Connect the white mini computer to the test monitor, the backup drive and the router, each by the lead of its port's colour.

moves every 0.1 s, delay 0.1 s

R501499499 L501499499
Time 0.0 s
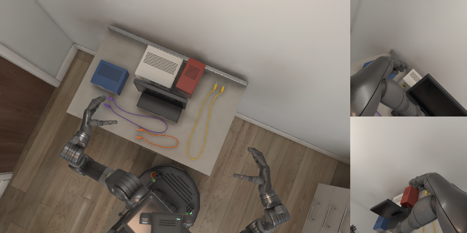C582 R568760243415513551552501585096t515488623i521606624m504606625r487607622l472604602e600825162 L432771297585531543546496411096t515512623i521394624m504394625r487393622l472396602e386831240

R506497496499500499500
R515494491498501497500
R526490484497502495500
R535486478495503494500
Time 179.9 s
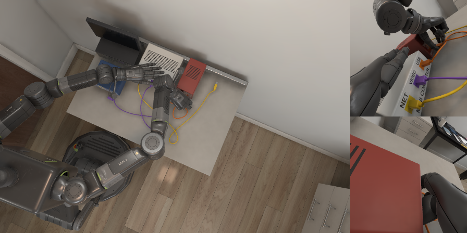C582 R513838321507599508575500433031t515524624i524570626m506570625r490540566l478539559e479768259 L464825347541591513409542493029t555396575i526357597m504347602r482355597l460377585e349788316

Rt500503500i500496500m501497500
Rt500505500i500494500m500495500
Rt500505500i500494500m500495500
Rt500504500i500494500m500495500
Rt500504500i500494500m500495500
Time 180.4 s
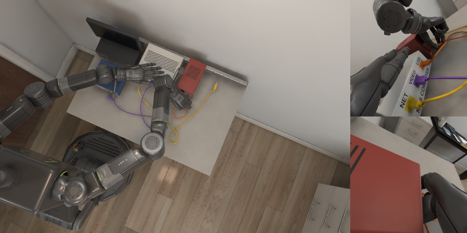C582 R513838321507599508575500433021t515529624i524563626m506565625r490540566l478539559e479768259 L465825347541591513409542493029t555396575i526357597m504347602r482355597l460377585e349788316

Rt500504500i500498499m500495500
Rt500499500m500496500
Rm500496500
Rm500496501
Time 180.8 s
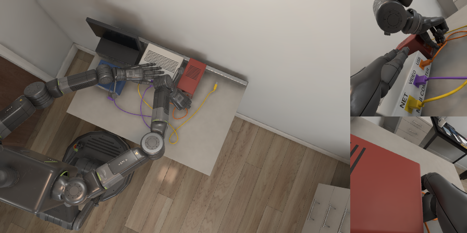C582 R513838321507599508575500434017t515529625i524562625m506559625r490540566l478539559e479768259 L465825347541591513409542493029t555396575i526357597m504347602r482355597l460377585e349788316

Ri499500500m500496500
Rt501505499m500501500
Rt501511498i499497500m500499499r500500498l501500499
Rt501515496i499495499m500497498r500500497l501500497
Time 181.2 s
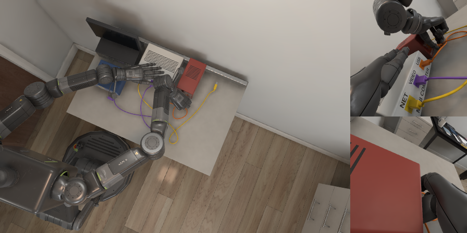C582 R513838321507599508575500434016t515529624i523562625m506557625r490540566l478539559e479768259 L465825347541591513409542493029t555396575i526357597m504347602r482355597l460377585e349788316

Ri499494498m500495498r500500497
Rt501513496i499493497m499493497r500500497l501500497
Ri499493498r500500497
Rr500500497l500500498
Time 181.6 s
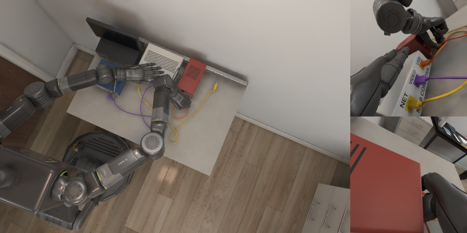C582 R513838321507599508575500434013t515531624i523561625m506557625r490540562l479540556e479768259 L465825347541591513409542493029t555396575i526357597m504347602r482355597l460377585e349788316

Rr500500497l500500498
hold
Rr500501497l500501498
hold
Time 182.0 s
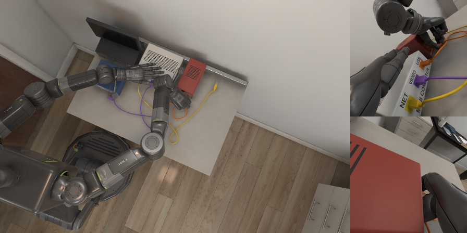C582 R513838321507599508575500434013t515531624i523560625m506557625r490540559l479540553e479768259 L465825347541591513409542493029t555396575i526357597m504347602r482355597l460377585e349788316

hold
R497498498500496500500t500513497m500494498r500501499l500501499
R496497497500491500500
R496497497499488500500
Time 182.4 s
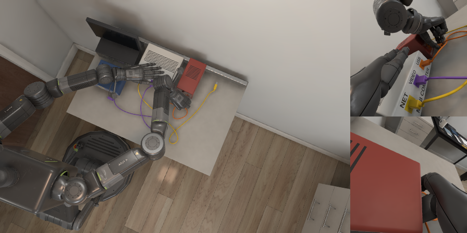C582 R512838321506599508578500438013t514531625i523560625m506557625r490542557l478541552e480768257 L465825347541591513409542493029t555396575i526357597m504347602r482355597l460377585e349788316

R496497497499487500500t501513496r499501499
R496497497499487501500
R496497496499487501500
R496498497499487500500
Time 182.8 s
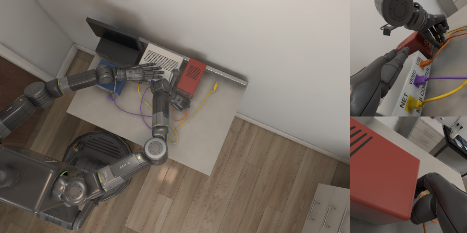C582 R511838319504600507588500452013t514531624i523560625m506558625r490542556l478542551e483766252 L465825347541591513409542493029t555396575i526357597m504347602r482355597l460377585e349788316

R496499497500487500500
R496500497500487500500
R496499497499488500500
R497499498499492500500
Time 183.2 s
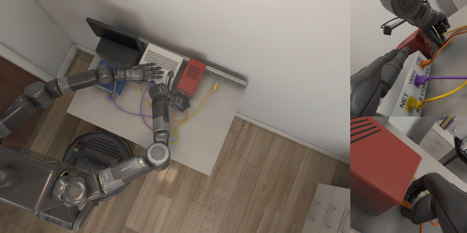C582 R510838319503600507595500468013t514531624i523560625m506558625r490542556l478542551e485765248 L465825347541591513409542493029t555396575i526357597m504347602r482355597l460377585e349788316

hold
hold
Rt501509498i500496499m500495498
Rt500503499i500499499m500498499
Rt500499500i500501500m500501500
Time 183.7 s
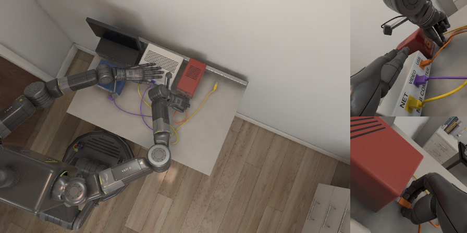C582 R510838318502600507596500471014t514531625i523560625m506558625r490542556l478542551e485765247 L465825347541591513409542493029t555396575i526357597m504347602r482355597l460377585e349788316

Rt500499500
Rt500499500i500502500m500502500
Rt500498500i500503500m500503500
Rt500495500i500506500m500507500r500499501l500499501
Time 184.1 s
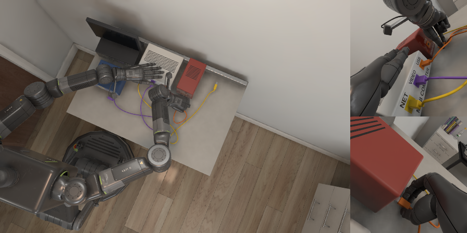C582 R510838318502600507596500471018t514529625i523562625m506560625r490542556l478542551e485765247 L465825347541591513409542493029t555396575i526357597m504347602r482355597l460377585e349788316

Rm500508500r500499504l500498504
Rt501498500l500499503
Rr500499507l501498503
Rl501498503
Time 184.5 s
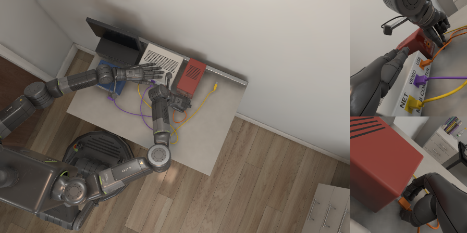C582 R510838318502600507596500471029t514525625i523568625m506568625r490541560l478540555e485765247 L465825347541591513409542493029t555396575i526357597m504347602r482355597l460377585e349788316

Rr500499504l501499503
Rr500500502
Rl501500501
Rl500500501
hold
Rl500501501
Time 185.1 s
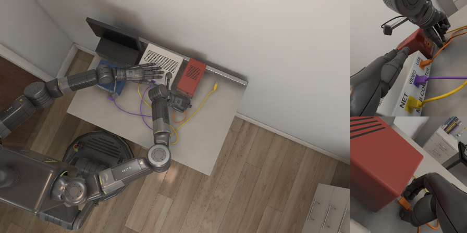C582 R510838318502600507596500471029t515525625i523568625m506568625r490540566l478539559e485765247 L465825347541591513409542493029t555396575i526357597m504347602r482355597l460377585e349788316

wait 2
R498498500499508501500
R499497501499516501500
R498497502498521501500
R499498502498520501500
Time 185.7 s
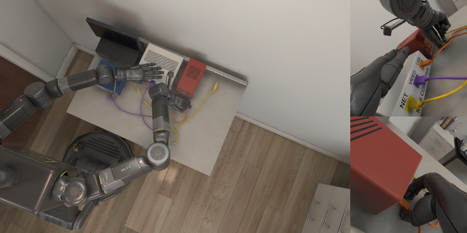C582 R510838319502600506591500458029t515525625i523568625m506568625r490540566l478539559e483766252 L465825347541591513409542493029t555396575i526357597m504347602r482355597l460377585e349788316

R498499501498513501500
R499500500
R499500499500501500500
R499500499
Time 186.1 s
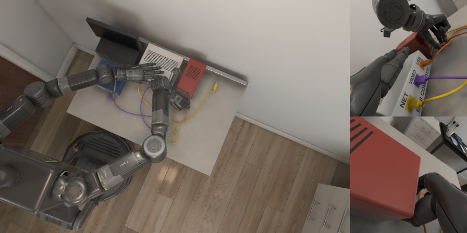C582 R510838319502600503583500445029t515525625i523568625m506568625r490540566l478539559e481767256 L465825347541591513409542493029t555396575i526357597m504347602r482355597l460377585e349788316

R499500499
hold
hold
Rt500506500i500495500m500496500
hold
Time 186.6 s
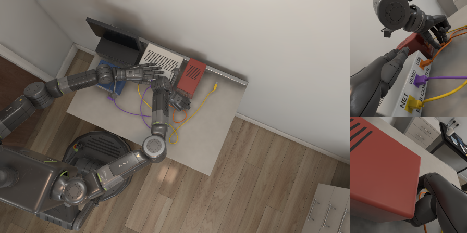C582 R510838319502600503583500445027t515525625i523567625m506567625r490540566l478539559e481767256 L465825347541591513409542493029t555396575i526357597m504347602r482355597l460377585e349788316

Rt500506500i500495500m500496500
Rt500506499i500495500m500496500
Rt500506499i500495500m500496500
Rt500506500i500495500m500495500
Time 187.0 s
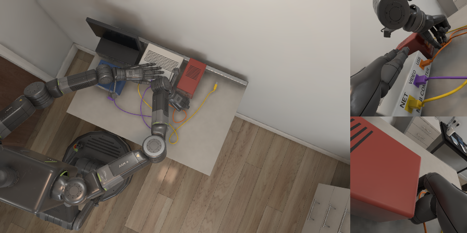C582 R510838319502600504583501445016t515531625i523561626m506561625r490540566l478539559e481767256 L465825347541591513409542493029t555396575i526357597m504347602r482355597l460377585e349788316

Rt501500500i500500499m500496500
Rt501503499i500498499m500499500
Rt501514495i499492497m500495497r500500499l500500499
Rt502526490i498487496m499491495r500500497l501500497
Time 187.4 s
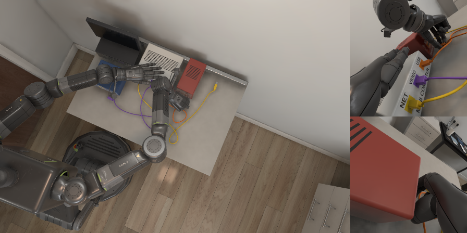C582 R510838319502600503583501445014t515531625i524560625m506559625r490540566l478539559e481767256 L465825347541591513409542493029t555396575i526357597m504347602r482355597l460377585e349788316

Rt504532486i497484494m499487493
Rt504531487i497484494r500500497l501501497
Rt504530487r500500497
Rl500500498
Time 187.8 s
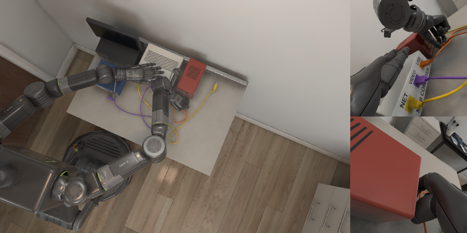C582 R510838319502600503583500445011t515533624i524559625m506559624r490540562l479540555e481767256 L465825347541591513409542493029t555396575i526357597m504347602r482355597l460377585e349788316

Rr500500497l500500498
hold
Rr500501497l500501498
hold
hold
Rr500501498l500501499
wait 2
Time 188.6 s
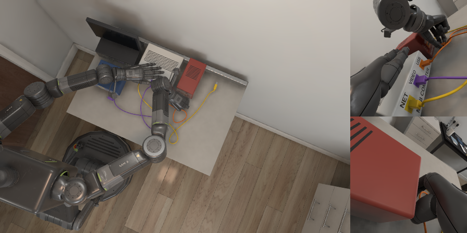C582 R510838319502600503583500445011t515533624i524559625m506559625r490542556l478541551e481767256 L465825347541591513409542493029t555396575i526357597m504347602r482355597l460377585e349788316

R498493499r500502499
R498486499500498500500
R498482499501495499500
R497484499501492499500
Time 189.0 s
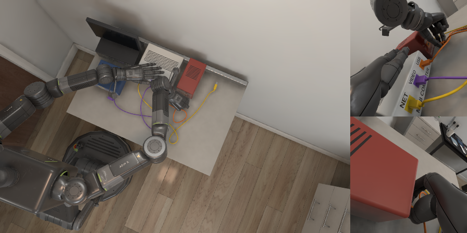C582 R510835319502600504585500447011t515533624i524559625m506559625r490543556l478542551e482765254 L465825347541591513409542493029t555396575i526357597m504347602r482355597l460377585e349788316

R497487498502491499500
R497489499502490499500
R497490499502490499500
R497491499501491499500
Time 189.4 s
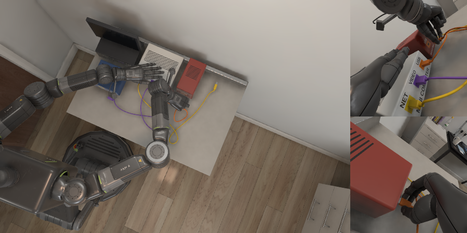C582 R509831319503600506591500459011t515533624i524559625m506559625r490543556l478542551e484763250 L465825347541591513409542493029t555396575i526357597m504347602r482355597l460377585e349788316

R497493499
R498496499500498500500
hold
hold
hold
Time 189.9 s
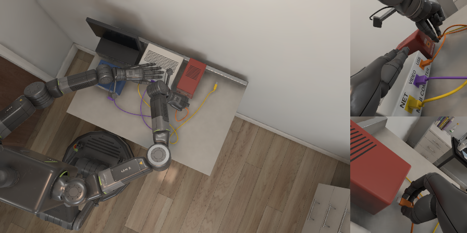C582 R509829319502600507593500463011t515533624i524559625m506559625r490543556l478542551e485762248 L465825347541591513409542493029t555396575i526357597m504347602r482355597l460377585e349788316

R500499501502501500500
R501500503505502499500
R501500505506502499500
R501500504505501499500
R501499503504501499500
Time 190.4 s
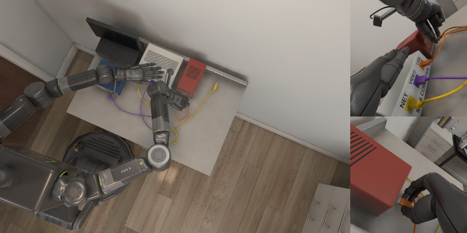C582 R509830321503599512592502461011t515533624i524559625m506559625r490543556l478542551e485763247 L465825347541591513409542493029t555396575i526357597m504347602r482355597l460377585e349788316

R500499502503501499500
hold
hold
hold
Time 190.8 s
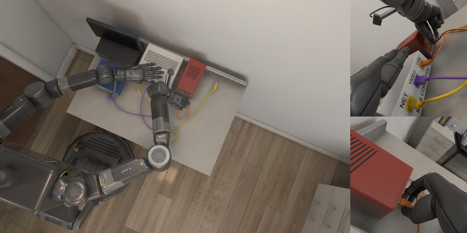C582 R510830322504599516592502460011t515533624i524559625m506559625r490543556l478542551e485763247 L465825347541591513409542493029t555396575i526357597m504347602r482355597l460377585e349788316

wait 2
R500498500
R501498501
R501498503
R500498503
R499498503500500499500
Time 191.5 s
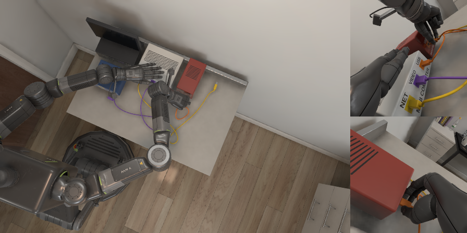C582 R511830322504599516592502460011t515533624i524559625m506559625r490543556l478542551e485763248 L465825347541591513409542493029t555396575i526357597m504347602r482355597l460377585e349788316

R499498502499500498500
R500499501500500500500
R501499501502500503500
R501499501501500502500
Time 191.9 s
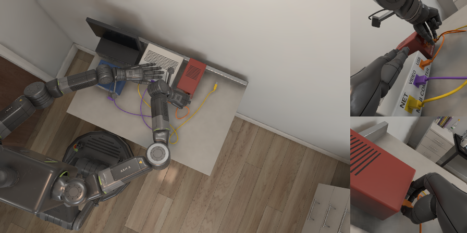C582 R511830323505599515592502460011t514533624i524559625m506560625r490543556l478542551e485763249 L464825347541591513409542493029t555396575i526357597m504347602r482355597l460377585e349788316

R500499501500500499500
hold
Rt507530487i497484493m499486493
R499499501
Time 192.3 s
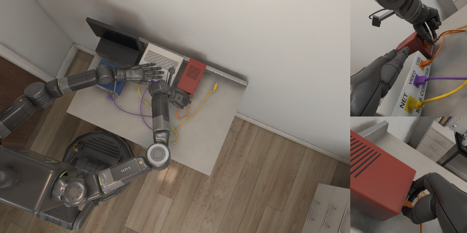C582 R511830323505599516592502460011t513533624i524559625m506560625r490543556l478542551e485763249 L465825347541591513409542493029t555396575i526357597m504347602r482355597l460377585e349788316

hold
hold
Rt509541477i496478489m499480489
Rt511546472i495475488m499477487
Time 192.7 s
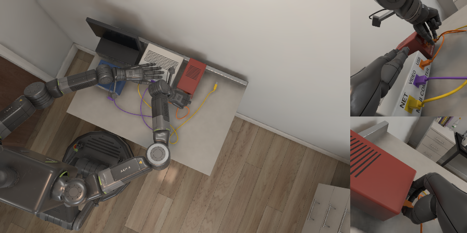C582 R511830323505599516592502460011t513533624i523558625m505560625r490543556l478542551e485763249 L465825347541591513409542493029t555396575i526357597m504347602r482355597l460377585e349788316

Rt511547471i495474487m497476486
hold
hold
hold
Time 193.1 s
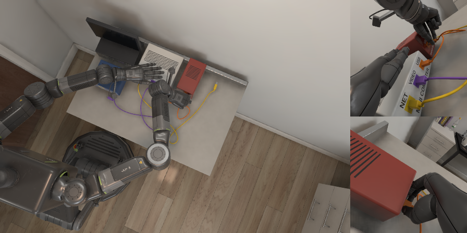C582 R511830323505599516592502460010t513534624i524558625m507560625r490543556l478542551e485763249 L465825347541591513409542493029t555396575i526357597m504347602r482355597l460377585e349788316

R499498502501500503500
R500498502502500504500
R499498503500500499500
R498499504498500494500
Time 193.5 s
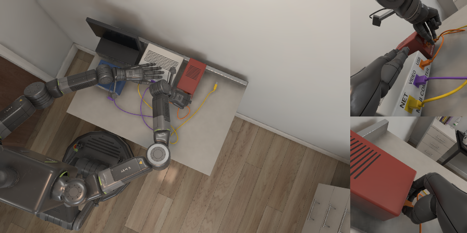C582 R511830323502599516592505460010t512534624i524558625m507560625r490543556l478542551e485763249 L465825347541591513409542493029t555396575i526357597m504347602r482355597l460377585e349788316

R499499504499500498500t513547471m497475486
R501498504502499504500
R501498504501499501500
R500498505498499495500
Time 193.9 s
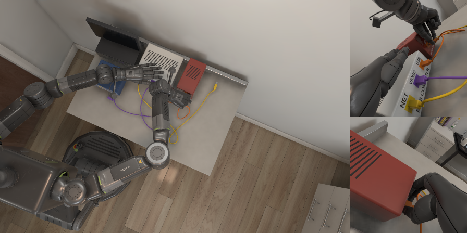C582 R512830323502599516592504460010t512534624i523558625m507560625r490543556l478542551e484763249 L464825346541590513409542493029t555396575i526357597m504347602r482355597l460377585e349788316

R500499505499500497500
R501498505502500503500t515547470m497475485
hold
R501498505501500501500
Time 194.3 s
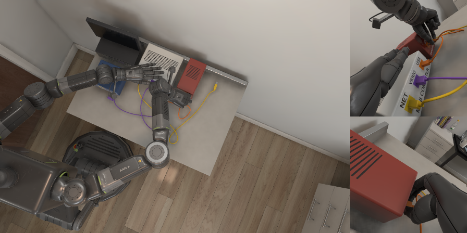C582 R512830324503599515592503460010t511534624i523557625m507560625r490543556l478542551e484763250 L464825346541590513409542493029t555396575i526357597m504347602r482355597l460377585e349788316

R500499505
hold
hold
R498499502501500499500t516545472i496476488
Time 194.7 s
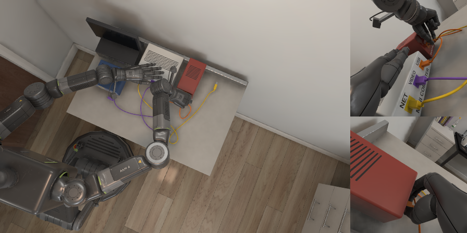C582 R512830324503599514592503460010t511534624i523557625m507560625r490543556l478542551e484763251 L464825346541590513409542493029t555396575i526357597m504347602r482355597l460377585e349788316

R496498499501501499500t516544474i496477489m498476486
R495499497501502499500t516543475i496478490m498477487
R495499495501503500500t514543476m499479488
R496499494t510542476m500483490
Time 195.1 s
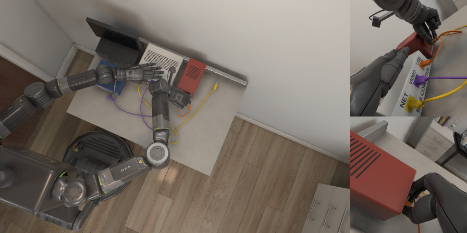C582 R511830323505599515591502458010t519533624i525559626m505556624r490543556l478542551e484763249 L464825347541591513409542493029t555396575i526357597m504347602r482355597l460377585e349788316

R497498495501502500500t505542477i493476488m501486492
Rt503542478
R498498498
Rt499541478i495477489
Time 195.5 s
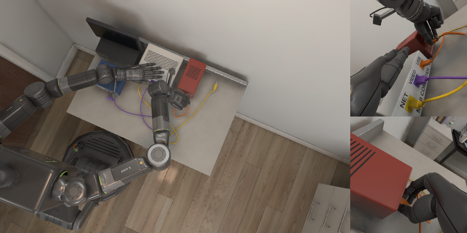C582 R511830322505599516590503456010t525532624i524558625m509555623r490543556l478542551e485763248 L465825347541591513409542493029t555396575i526357597m504347602r482355597l460377585e349788316

hold
Rt497540479
hold
Rt496540479i495478490m496487493
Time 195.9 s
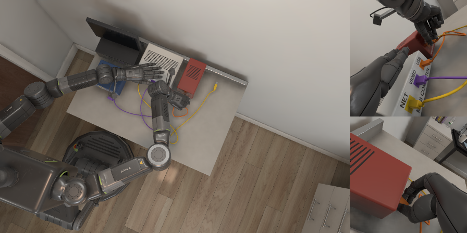C582 R510830322505599516590503456010t525532624i524559626m509555623r490543556l478542551e485763248 L465825347541591513409542493029t555396575i526357597m504347602r482355597l460377585e349788316

hold
hold
Rt499541478
Rt503542478i489480491m500482490
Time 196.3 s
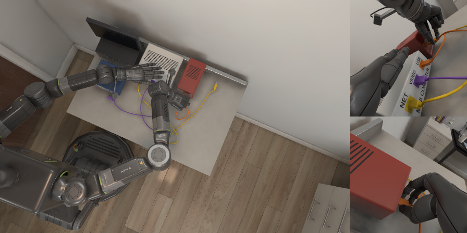C582 R510830321505599516590503456009t518534624i530557625m505557624r490543556l478542551e485763248 L465825347541591513409542493029t555396575i526357597m504347602r482355597l460377585e349788316

hold
hold
hold
Rt510539479m500480489
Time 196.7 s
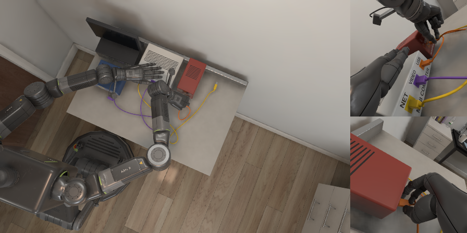C582 R510830322505599516590503456005t510537623i531556625m505558625r490543556l478542551e485763248 L464825347541591513409542493029t555396575i526357597m504347602r482355597l460377585e349788316

R499499499
hold
Rt509524486i496493497m497480489
Rt508521487
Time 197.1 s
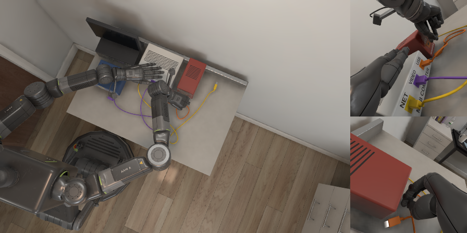C582 R510830322505599516590503456000t512553618i522540618m508558625r490543556l478542551e485763248 L465825347541591513409542493029t555396575i526357597m504347602r482355597l460377585e349788316

Rt503488507i502510507m498495500r500497511l501497508
Rt503490507m499493500
R498498498500499500500t503485505i501514504m499501499
R495496492501497499500t503483502i501514501m500507498
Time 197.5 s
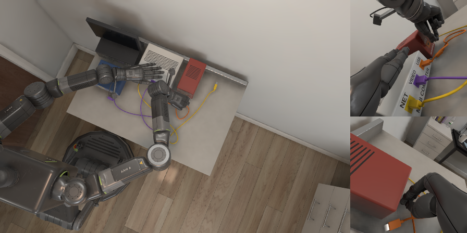C582 R510830322505599516590503456000t513545623i524550625m507555627r490540565l479539559e485763248 L465825347541591513409542493029t555396575i526357597m504347602r482355597l460377585e349788316

R492495486503495499500t502482501i501519501m500514499
R492494485506490499500t500487500i500513500
R494494489508486499500i499507499
R495495493510483498500
